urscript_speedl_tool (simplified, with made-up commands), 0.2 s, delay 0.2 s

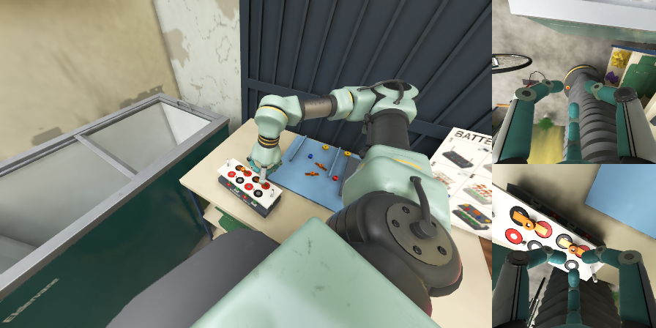R 59 453 368, -3 100 -1, 77 2 -63, 25, tips 0 -21 132, 18 11 133, -18 10 132. L -484 329 13, 0 100 -1, -5 1 100, 39, tips 0 28 147, 24 -14 147, -24 -14 147. Base. Head -37 47. Camera 1393, 0 73 68, 100 0 0

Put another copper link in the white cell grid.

right: speedl(in_tool([0.203, 0.100, 0.078, 0.00, 0.01, 0.21]), a=5)
right: rq_move(208)
right: set_thumb([0.000, 0.000, 0.000])
right: set_index([0.000, 0.000, 0.000])
right: set_middle([0.000, 0.000, 0.000])
left: speedl(in_tool([-0.002, 0.000, -0.001, 0.00, 0.00, 0.00]), a=5)
left: rq_move(185)
left: set_thumb([0.000, 0.000, 0.000])
left: set_index([0.000, 0.000, 0.000])
left: set_middle([0.000, 0.000, 0.000])
set_base([0.000, 0.000, 0.00])
set_head([0.00, 0.00])
